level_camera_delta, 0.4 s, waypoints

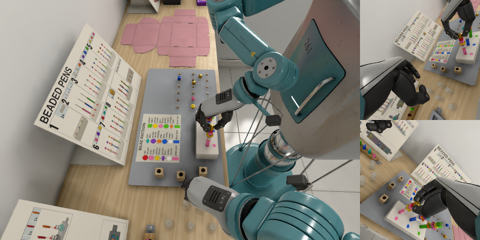R 86 484 297, 0 100 0, -100 0 8, 11, tips 15 33 124, 24 58 125, 7 60 125. L 48 448 85, 0 100 0, 85 0 -53, 13, tips 17 -27 106, 17 -66 107, 6 -44 74. Base. Camera 660, -1 84 55, 100 1 0

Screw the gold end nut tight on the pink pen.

R500501501500406500506t500498500i500505500m500503500 L500500500500500500501t500500500i500500500m500500499 B500500500
